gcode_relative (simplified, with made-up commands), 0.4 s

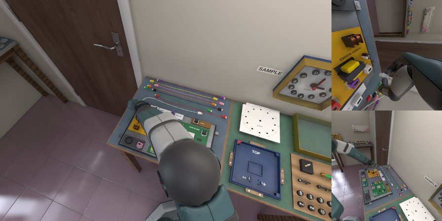R -63 709 68, 42 55 -72, -83 56 -6, 3, tips 19 33 107, 18 58 108, 6 45 62. Base. Head 77 58. Camera -45 240 743, 11 51 -85, 98 -22 0

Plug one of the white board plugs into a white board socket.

G91 G1 X-6.0 Y1.9 Z-22.7 A-4.7 B-0.6 C0.1 S0.0
M100 (thumb) 0.0 -2.1 1.0
M100 (index) -0.2 2.1 2.0
M100 (middle) 0.0 0.0 0.9
